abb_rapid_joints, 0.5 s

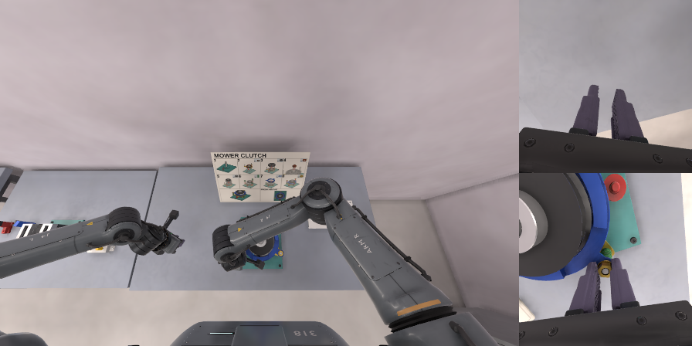R joints 62 -10 -116 97 -73 -29 117, 191 80 104, 0 0 -100, -99 15 0, 18. L joints 75 73 -120 130 -56 -31 -72, 239 327 158, 0 0 -100, -50 -87 0, 20. Torso joints 642. Base. Head 0 67. Camera 218 0 901, 39 0 -92, 0 -100 0
T_ROB_R: MoveAbsJ [62.2,-9.9,-115.7,96.5,-72.9,-29.5,117.0], vmax, fine, tool0;
T_ROB_R: g_MoveTo 17.5;
T_ROB_L: MoveAbsJ [74.8,73.3,-119.9,130.2,-55.8,-30.6,-71.6], vmax, fine, tool0;
T_ROB_L: g_MoveTo 20.5;
Set_torso [641.7];
Set_base [0.0,0.0,0.0];
Set_head [0.0,67.0];

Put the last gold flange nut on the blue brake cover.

T_ROB_R: MoveAbsJ [62.7,-9.9,-115.5,97.2,-73.3,-29.1,118.1], vmax, fine, tool0;
T_ROB_R: g_MoveTo 32.5;
T_ROB_L: MoveAbsJ [74.7,73.3,-119.9,130.1,-55.7,-30.6,-71.6], vmax, fine, tool0;
Set_base [-0.1,0.0,0.0];
